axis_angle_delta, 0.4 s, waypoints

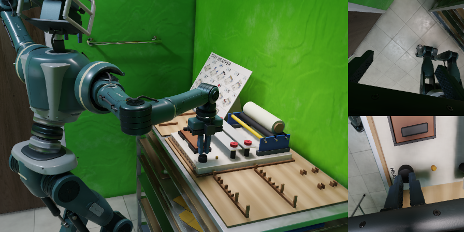R 230 -530 80, 0 1 -100, 89 -46 0, 12. L 356 412 328, 0 0 -100, 0 -100 0, 110. Base. Camera -660 -1153 640, 70 60 -37, 66 -75 3

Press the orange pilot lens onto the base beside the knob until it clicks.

right position: 11.3 9.8 3.6; rotation: -0.25 -0.06 -0.97 0.8; gripper: 2.9
left position: 0.0 0.0 0.0
base: 0.0 0.0 0.0
